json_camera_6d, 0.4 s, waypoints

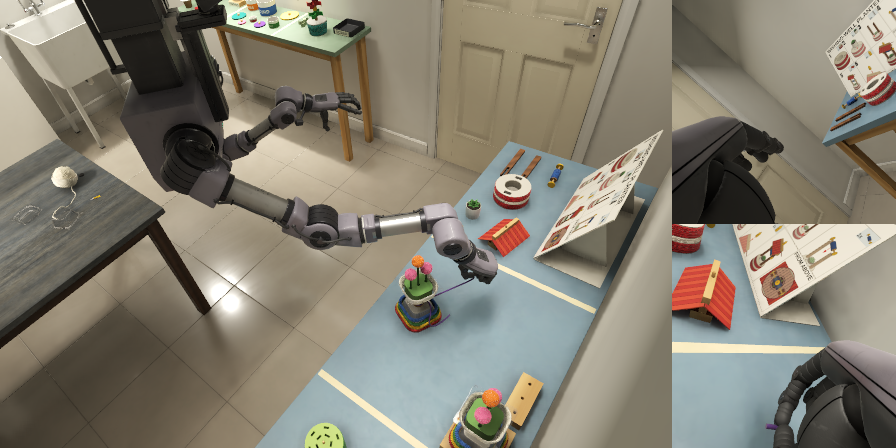R 380 146 1236, 3 69 73, 99 -11 7, 0, tips 16 39 109, 21 51 110, 5 45 64, -12 42 57, -28 40 52. L 27 -375 1620, 57 40 72, -81 41 42, 96, tips 15 22 118, 27 -115 120, 5 -117 119, -17 -116 115, -42 -112 96. Base. Camera 1151, -13 -67 -73
{"right": {"position": [0.380, 0.146, 1.236], "rotation": [-0.125, -0.718, 0.685, 0.992, -0.110, 0.065], "gripper": 0.000, "thumb": [0.016, 0.039, 0.109], "index": [0.021, 0.051, 0.110], "middle": [0.005, 0.045, 0.064], "ring": [-0.012, 0.042, 0.057], "little": [-0.028, 0.040, 0.052]}, "left": {"position": [0.027, -0.375, 1.620], "rotation": [0.126, 0.823, -0.554, -0.814, 0.405, 0.417], "gripper": 0.096, "thumb": [0.015, 0.022, 0.118], "index": [0.027, -0.115, 0.120], "middle": [0.005, -0.117, 0.119], "ring": [-0.017, -0.116, 0.115], "little": [-0.042, -0.112, 0.096]}, "base": [0.000, 0.000, 0.000]}

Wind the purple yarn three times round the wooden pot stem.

{"right": {"position": [0.369, 0.124, 1.259], "rotation": [-0.142, -0.727, 0.672, 0.990, -0.116, 0.083], "gripper": 0.000, "thumb": [0.016, 0.044, 0.106], "index": [0.020, 0.046, 0.107], "middle": [0.005, 0.045, 0.064], "ring": [-0.011, 0.042, 0.057], "little": [-0.027, 0.040, 0.052]}, "left": {"position": [0.027, -0.375, 1.620], "rotation": [0.126, 0.823, -0.554, -0.813, 0.405, 0.417], "gripper": 0.096, "thumb": [0.015, 0.023, 0.118], "index": [0.027, -0.118, 0.117], "middle": [0.005, -0.116, 0.120], "ring": [-0.017, -0.116, 0.116], "little": [-0.042, -0.112, 0.096]}, "base": [0.000, 0.000, 0.000]}
